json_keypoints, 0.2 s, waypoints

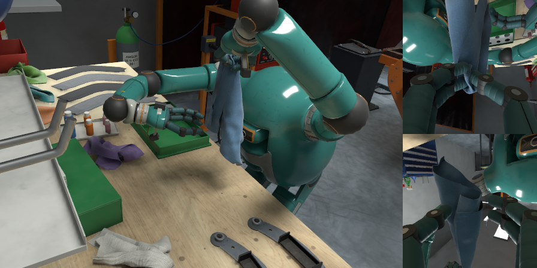R 438 44 184, -79 59 -16, -60 -80 1, 49, tips 0 -33 145, 12 32 147, -12 33 146. L 410 121 390, -40 -63 -67, 84 -54 0, 0, tips 0 6 143, 12 -9 146, -12 -9 145. Base. Camera 978 697 654, -56 -66 -51, -79 61 7
{"right": {"points": [533.6, -26.1, 203.8, 458.8, 71.9, 184.1, 417.9, 16.7, 184.6], "thumb": [0.0, -33.4, 145.2], "index": [11.5, 32.3, 146.7], "middle": [-11.5, 32.6, 146.5]}, "left": {"points": [458.0, 195.5, 469.6, 417.9, 115.1, 389.5, 401.1, 125.9, 389.5], "thumb": [0.0, 6.1, 143.4], "index": [11.5, -9.3, 145.7], "middle": [-11.5, -9.0, 145.1]}, "base": [0.0, 0.0, 0.000]}

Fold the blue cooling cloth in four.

{"right": {"points": [519.7, -15.7, 200.3, 444.8, 82.6, 182.0, 403.8, 27.3, 182.6], "index": [11.5, 32.4, 146.7]}, "left": {"points": [457.8, 195.6, 469.8, 417.8, 115.2, 389.6, 400.9, 125.9, 389.7], "thumb": [0.0, -2.2, 139.5], "index": [11.5, -2.0, 142.8], "middle": [-11.5, -3.0, 143.1]}}
